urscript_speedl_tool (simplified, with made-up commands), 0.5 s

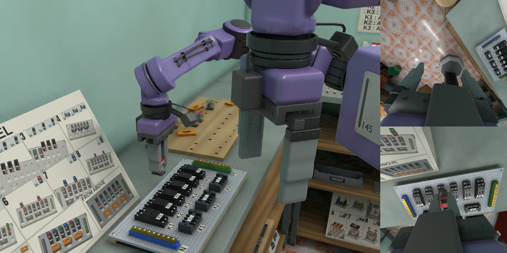R -72 440 816, 0 100 1, 39 -1 92, 20. L 92 219 398, 0 100 0, -28 0 96, 94. Camera 549, 0 39 92, 100 -1 0

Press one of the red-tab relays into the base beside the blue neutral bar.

right: speedl(in_tool([-0.050, -0.158, 0.030, 0.00, -0.01, 0.02]), a=5)
right: rq_move(255)
left: speedl(in_tool([0.000, 0.000, 0.000, 0.00, 0.00, 0.00]), a=5)
left: rq_move(0)
